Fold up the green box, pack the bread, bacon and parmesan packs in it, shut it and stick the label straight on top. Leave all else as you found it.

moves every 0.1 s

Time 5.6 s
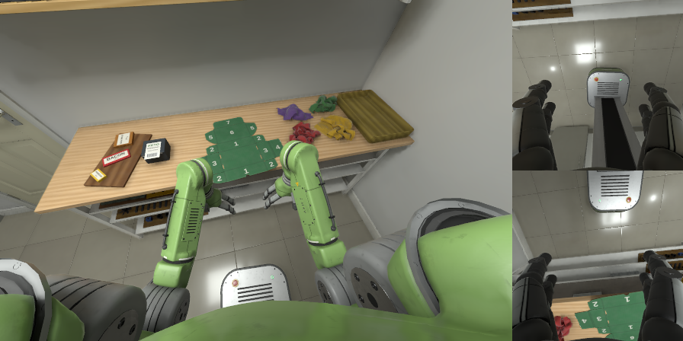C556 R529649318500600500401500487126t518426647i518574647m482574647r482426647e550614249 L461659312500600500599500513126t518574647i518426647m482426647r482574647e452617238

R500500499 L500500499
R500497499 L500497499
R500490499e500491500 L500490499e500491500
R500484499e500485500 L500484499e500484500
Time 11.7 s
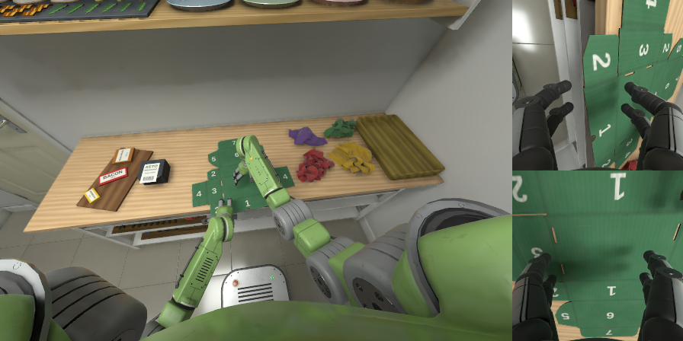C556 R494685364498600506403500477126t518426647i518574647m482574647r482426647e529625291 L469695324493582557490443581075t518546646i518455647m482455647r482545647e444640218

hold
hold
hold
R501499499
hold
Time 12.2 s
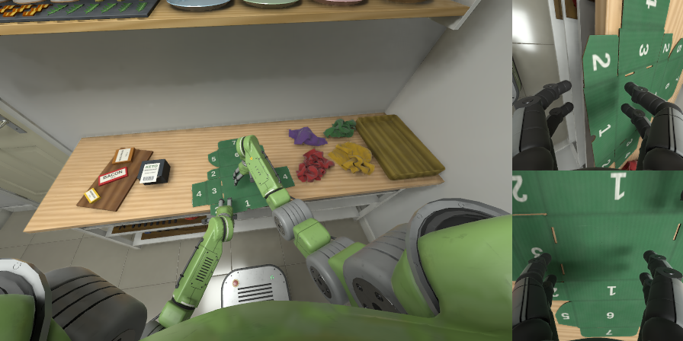C556 R494685364498600506403500477126t518426647i518574647m482574647r482426647e530625291 L469695324493582557490443581075t518546646i518455647m482455647r482545647e444640218

hold
R502515500498500499500
R502529500497499499500
R502531500496499499500
R501523501
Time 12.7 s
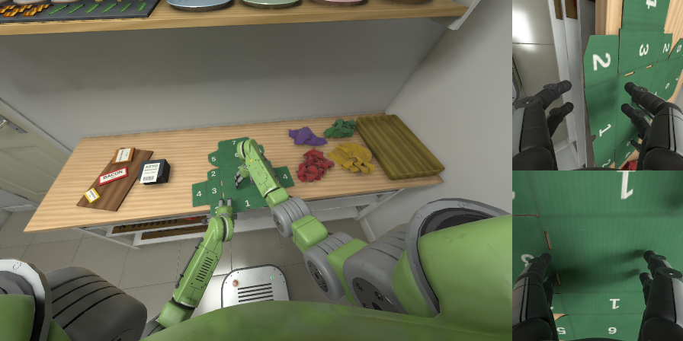C556 R494694364500600502403500476126t518426647i518574647m482574647r482426647e529626294 L469695325493582557490443581075t518546646i518455647m482455647r482545647e444640218

R501517500499500500500
R501513498499500500500
R502513497
R502513497499501500500
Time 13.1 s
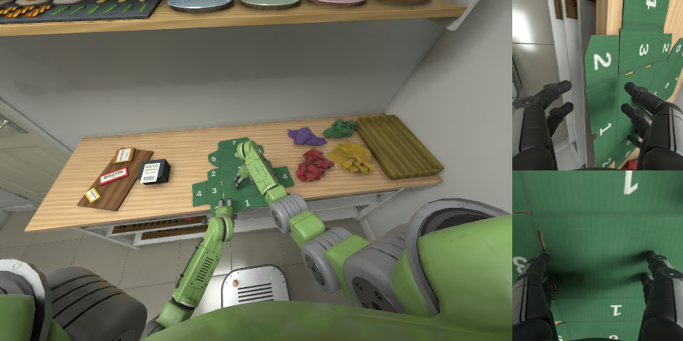C556 R494696366500600501403500476126t519425646i518574646m482574647r482425646e528625297 L468695325493582557490443581075t518546646i518455647m482455647r482545647e444640219

R502513493499503500500t500502501
R503513488499506499500
R504513484499508499500
R504513482499508499500t501503501r500502501
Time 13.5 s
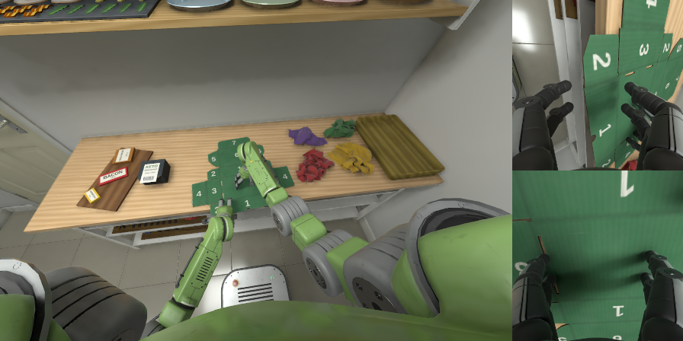C556 R494696364499600502402500482126t517424646i518574646m482575646r482425646e529627294 L468695325493582557490443581075t518546646i518455647m482455647r482545647e444640218

R503513483t502504502
R502513486498503499500t502505502
hold
Rt503506502i500498501m500498501r500503501
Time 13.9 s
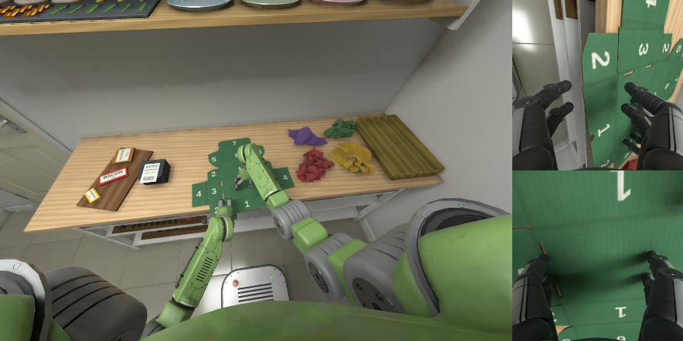C556 R495696362500600502401500486126t517423646i518576646m482575646r482424646e529628292 L469695325493582557490443581075t518546646i518455647m482455647r482545647e444640218

R502510492r500504501 L501498499
R505497493t503507503i500497502r500504502 L501490489
R510483492498500501500m500497502r500504502 L500480482500499500500
R522479487499499503500t502505502i500496502m500496502 L491476490497499499500
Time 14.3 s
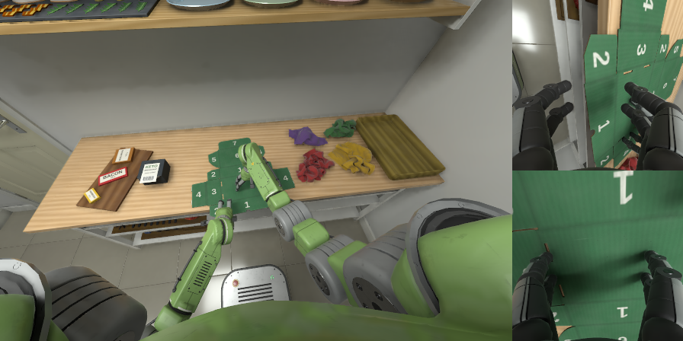C556 R497694360500600500401500486126t520429648i518574647m482574647r482427647e531628290 L469691320492582557490443581075t518546646i518455647m482455647r482545647e442639214

R534484478500497505500t499499499i500499500m500499500r500499500 L480479506493498499500
R542492472499496505500t499496498i500501499r500498499 L467488519488497498500
R543494472499496505500t498496498m500501499 L460497525486496498500
R542494473498496505500 L456501527485496498500
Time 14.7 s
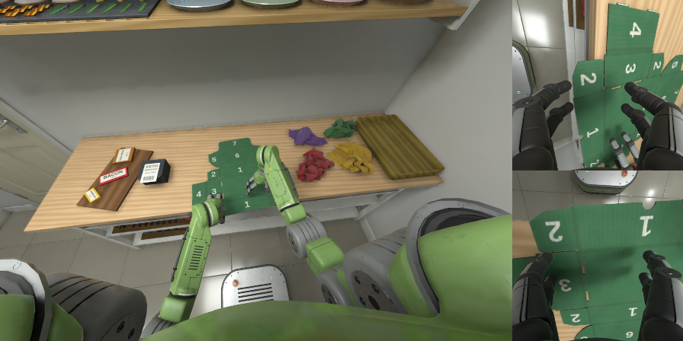C556 R511689351492600500402492481126t519427647i518573647m482573647r482427647e540632279 L456686327493590544485456588075t518546646i518455647m482455647r482545647e450639224

R539494475498497504500 L454502528485496498500
R524496483499498502500m500501500 L453502527485496498500
R509499492 L457503524486497498500
R501506498 L473507515491498499500
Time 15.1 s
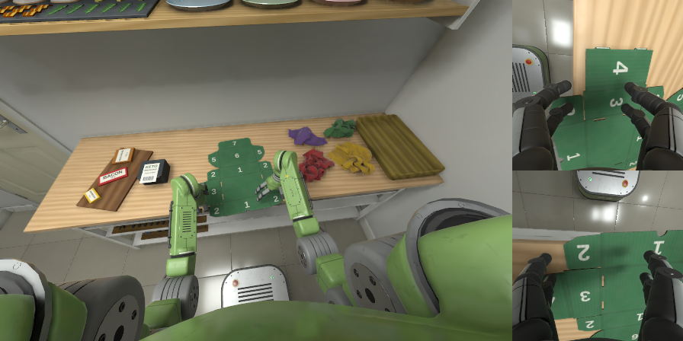C556 R522688344488599498403488478126t518426646i518574647m482574647r482426647e545633270 L438688337496597524479476595075t518546646i518455647m482455647r482545647e451638246

R499512499 L489512506496499500500
R499515498 L500515499
R499513498 L503513498
R495509497 L508509499
